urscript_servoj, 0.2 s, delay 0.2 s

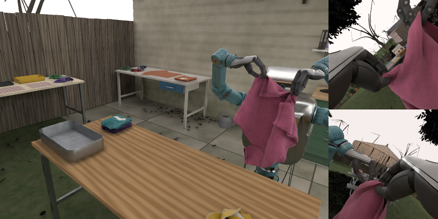R joints 118 8 -30 44 103 -77 -16, 560 -2 1403, -1 72 -70, 34 66 67, 0, tips 16 41 123, 21 56 124, 4 57 124. L joints 117 29 -45 94 54 -91 38, 572 138 1360, 56 -14 -82, -79 20 -58, 0, tips 15 -41 122, 21 -56 125, 4 -55 124. Torso joints 245. Base. Camera 1528 270 1576, -72 -61 -34, -65 76 2
servoj([2.0532, 0.1391, -0.5232, 0.7649, 1.7996, -1.3502, -0.2707]) # right
rq_move(255) # right
set_thumb([0.016, 0.041, 0.123]) # right
set_index([0.021, 0.056, 0.124]) # right
set_middle([0.004, 0.057, 0.124]) # right
servoj([2.0417, 0.5067, -0.7825, 1.6420, 0.9465, -1.5921, 0.6580]) # left
rq_move(255) # left
set_thumb([0.015, -0.041, 0.122]) # left
set_index([0.021, -0.056, 0.125]) # left
set_middle([0.004, -0.055, 0.124]) # left
set_torso([0.245])
set_base([0.000, 0.000, 0.0000])

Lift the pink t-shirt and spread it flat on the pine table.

rq_move(254) # right
set_thumb([0.016, 0.047, 0.120]) # right
set_index([0.021, 0.050, 0.122]) # right
set_middle([0.004, 0.056, 0.124]) # right
set_thumb([0.016, -0.049, 0.120]) # left
set_index([0.021, -0.049, 0.122]) # left
set_middle([0.004, -0.054, 0.124]) # left
